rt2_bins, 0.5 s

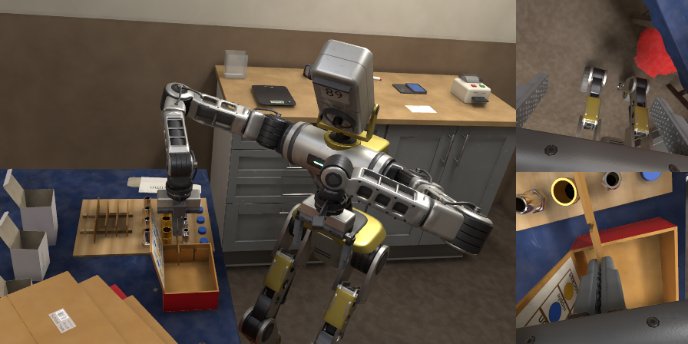R 405 -261 118, 0 0 -100, -73 69 0, 2. L 376 147 263, 0 0 -100, 0 -100 0, 110. Base. Camera 1248 521 995, -72 -47 -50, -59 80 11

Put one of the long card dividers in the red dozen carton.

0 170 176 127 128 127 130 254 128 128 128 128 128 128 0 128 128 128
